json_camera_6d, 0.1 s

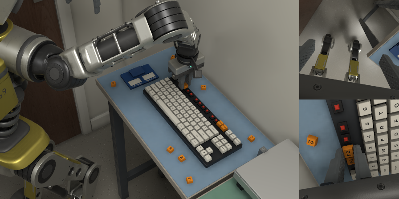R 119 -54 1367, 1 63 78, -85 42 -33, 17. L -230 -326 1385, 0 66 75, 87 37 -33, 110. Base. Camera 1025, 0 -66 -75
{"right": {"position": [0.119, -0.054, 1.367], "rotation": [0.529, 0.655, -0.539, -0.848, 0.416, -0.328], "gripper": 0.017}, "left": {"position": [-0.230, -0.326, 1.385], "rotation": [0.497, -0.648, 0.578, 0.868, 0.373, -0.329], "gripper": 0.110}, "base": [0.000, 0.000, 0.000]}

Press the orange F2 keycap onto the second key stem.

{"right": {"position": [0.118, -0.048, 1.374], "rotation": [0.529, 0.656, -0.538, -0.848, 0.417, -0.327], "gripper": 0.007}, "left": {"position": [-0.230, -0.326, 1.385], "rotation": [0.497, -0.648, 0.578, 0.868, 0.373, -0.328], "gripper": 0.110}, "base": [0.000, 0.000, 0.000]}
